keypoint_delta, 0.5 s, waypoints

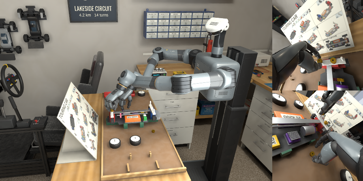R -70 684 1223, 0 100 1, -79 1 -62, 18, tips 17 22 123, 26 70 125, 6 44 75, -13 40 67. L -142 610 1068, 1 100 0, 83 -1 56, 5, tips 16 -32 123, 25 -61 124, 6 -45 63, -14 -43 56. Base. Camera 737, 0 41 91, 100 -1 0

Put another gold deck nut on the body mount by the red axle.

R500500500496500497503500502t500500500i500500500m500500500r500500500 L500511500496500498504500503t503492498i499508497m500501501r500500500 B500500500
